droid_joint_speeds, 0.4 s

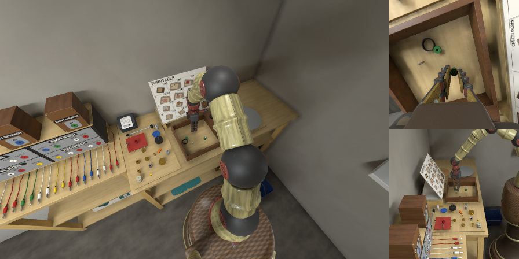R joints 9 24 30 86 0 40 -86, 618 -87 75, -1 0 -100, 97 -22 -1, 19. Torso joints 277. Base. Camera 47 160 899, 54 -24 -80, -41 -91 0

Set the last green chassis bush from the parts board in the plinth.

[0.00, 0.02, 0.01, 0.00, 0.00, -0.02, 0.00, 1.00, 0.000, 0.000, 0.000, 0.000]
